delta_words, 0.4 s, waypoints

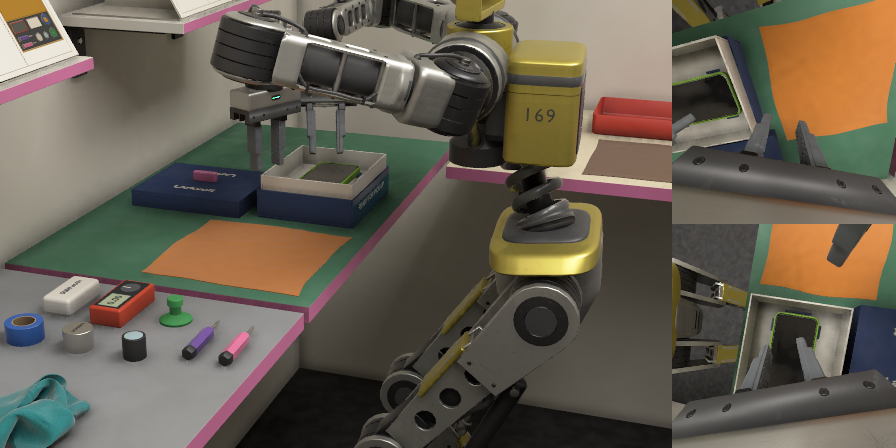R -14 528 1835, 3 91 -41, -100 1 -5, 35. L -109 517 1718, 0 100 0, -70 0 -71, 35. Base. Camera 639, 0 34 94, 100 0 0

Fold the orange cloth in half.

R near 1 tipaway 0 L near 1 B480498617
